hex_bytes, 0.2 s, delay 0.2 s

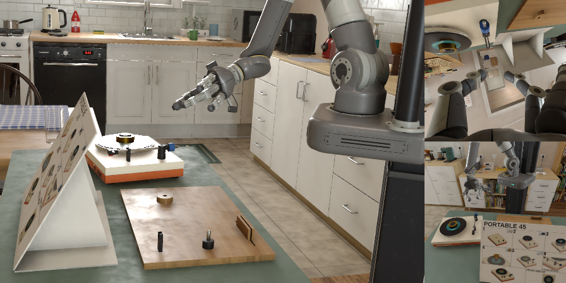R -64 307 1592, -75 41 -52, 45 -27 -85, 37, tips 0 -31 176, 30 125 157, 0 29 178, -30 122 159. Camera 517, 1 25 97, 100 -6 0

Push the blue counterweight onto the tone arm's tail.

done
